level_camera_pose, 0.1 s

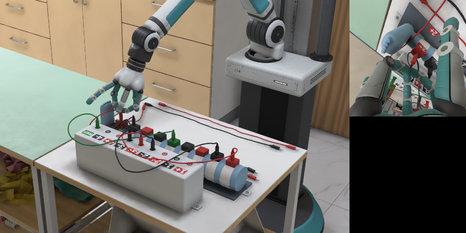R -175 873 1700, -36 90 -23, 61 4 -79, 0, tips 0 -7 134, 104 -34 137, 5 6 135, -6 6 135, -99 -32 139. Base. Camera 1006, 1 46 89, 100 -1 0
R456718675464590477561504421000t500500500i500500500m500500500r500500500l500500500 B500500500

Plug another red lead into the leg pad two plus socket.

R456720676464591477561504421000t500506496i501499499m495496497r504497496l501500501
